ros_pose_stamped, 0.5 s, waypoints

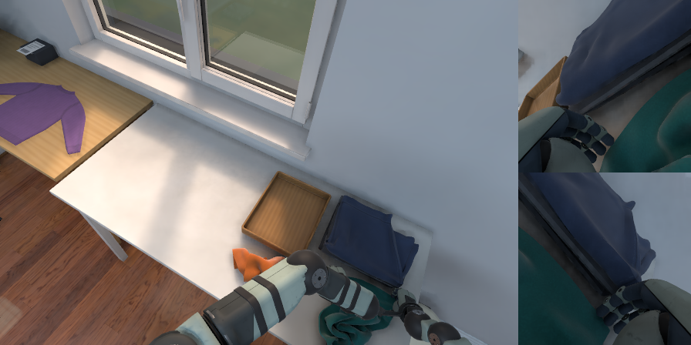R 573 -188 22, 0 1 -100, 100 7 0, 42, tips 13 12 105, 18 67 105, 3 67 105, -11 67 102. L 524 3 25, 0 -2 -100, -86 -51 1, 37, tips 13 -15 104, 18 -64 105, 3 -65 105, -10 -65 102. Base. Camera 100 113 1028, 53 28 -80, 54 -84 7
right_pose: {position: {x: 0.5728, y: -0.1877, z: 0.0216}, orientation: {x: -0.683, y: -0.731, z: -0.003, w: 0.006}}
right_gripper: {position: 0.0425}
right_thumb: {thumb_x: 0.0128, thumb_y: 0.0118, thumb_z: 0.1045}
right_index: {index_x: 0.0179, index_y: 0.0666, index_z: 0.1050}
right_middle: {middle_x: 0.0034, middle_y: 0.0670, middle_z: 0.1054}
right_ring: {ring_x: -0.0107, ring_y: 0.0675, ring_z: 0.1024}
left_pose: {position: {x: 0.5238, y: 0.0027, z: 0.0248}, orientation: {x: 0.869, y: -0.495, z: 0.004, w: 0.008}}
left_gripper: {position: 0.0374}
left_thumb: {thumb_x: 0.0127, thumb_y: -0.0145, thumb_z: 0.1041}
left_index: {index_x: 0.0177, index_y: -0.0643, index_z: 0.1055}
left_middle: {middle_x: 0.0030, middle_y: -0.0648, middle_z: 0.1053}
left_ring: {ring_x: -0.0104, ring_y: -0.0648, ring_z: 0.1023}
base: {forward: 0.0000, left: 0.0000, turn_left: 0.000}

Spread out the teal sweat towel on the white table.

right_pose: {position: {x: 0.5729, y: -0.1846, z: 0.0130}, orientation: {x: -0.688, y: -0.725, z: 0.004, w: 0.000}}
right_gripper: {position: 0.0427}
right_thumb: {thumb_x: 0.0129, thumb_y: 0.0115, thumb_z: 0.1046}
right_index: {index_x: 0.0179, index_y: 0.0669, index_z: 0.1054}
right_middle: {middle_x: 0.0033, middle_y: 0.0664, middle_z: 0.1049}
right_ring: {ring_x: -0.0107, ring_y: 0.0681, ring_z: 0.1023}
left_pose: {position: {x: 0.5226, y: 0.0021, z: 0.0151}, orientation: {x: 0.871, y: -0.491, z: -0.003, w: -0.006}}
left_thumb: {thumb_x: 0.0121, thumb_y: -0.0152, thumb_z: 0.1043}
left_index: {index_x: 0.0177, index_y: -0.0637, index_z: 0.1054}
left_middle: {middle_x: 0.0030, middle_y: -0.0653, middle_z: 0.1053}
left_ring: {ring_x: -0.0104, ring_y: -0.0655, ring_z: 0.1023}
